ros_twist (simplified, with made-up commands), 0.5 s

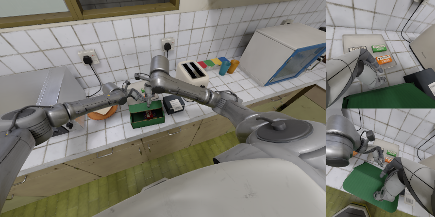R 551 -117 189, -31 31 -90, 92 -15 -37, 32, tips 13 17 134, 16 84 136, 6 47 80, -11 43 71. L 682 -120 72, -37 -66 -66, -92 15 37, 6, tips 16 -35 134, 17 -67 135, 7 -47 80, -11 -43 71. Base. Head -23 53. Camera 126 -30 693, 55 -24 -80, -39 -92 0

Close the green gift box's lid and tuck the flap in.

right_twist: {linear: {x: -0.003, y: -0.004, z: -0.005}, angular: {x: -0.04, y: -0.23, z: -0.01}}
right_gripper: {position: 0.033}
right_thumb: {thumb_x: 0.000, thumb_y: 0.000, thumb_z: 0.000}
right_index: {index_x: 0.000, index_y: 0.000, index_z: 0.000}
right_middle: {middle_x: 0.000, middle_y: 0.000, middle_z: 0.000}
right_ring: {ring_x: 0.000, ring_y: 0.000, ring_z: 0.000}
left_twist: {linear: {x: -0.029, y: -0.012, z: -0.009}, angular: {x: 0.00, y: 0.00, z: -0.02}}
left_gripper: {position: 0.006}
left_thumb: {thumb_x: 0.000, thumb_y: 0.000, thumb_z: 0.000}
left_index: {index_x: 0.000, index_y: 0.000, index_z: 0.000}
left_middle: {middle_x: 0.000, middle_y: 0.000, middle_z: 0.000}
left_ring: {ring_x: 0.000, ring_y: 0.000, ring_z: 0.000}
cmd_vel: {linear: {x: 0.000, y: 0.000}, angular: {z: 0.000}}
head: {pan: 0.00, tilt: 0.00}
